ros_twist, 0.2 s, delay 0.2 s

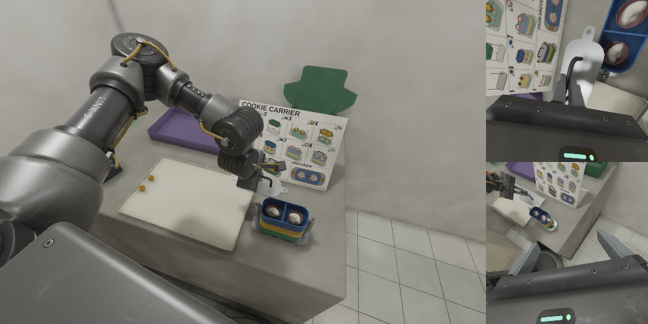R 433 -313 426, 45 55 -71, 77 -63 0, 110. L 526 168 196, 54 -7 -84, -84 -10 -53, 7. Base. Camera 123 34 707, 62 29 -73, 43 -90 0

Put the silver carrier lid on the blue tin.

right_twist: {linear: {x: 0.000, y: 0.000, z: 0.000}, angular: {x: 0.00, y: 0.00, z: 0.00}}
right_gripper: {position: 0.110}
left_twist: {linear: {x: 0.027, y: -0.124, z: -0.026}, angular: {x: 0.00, y: 0.00, z: 0.00}}
left_gripper: {position: 0.000}
cmd_vel: {linear: {x: 0.000, y: 0.000}, angular: {z: 0.00}}
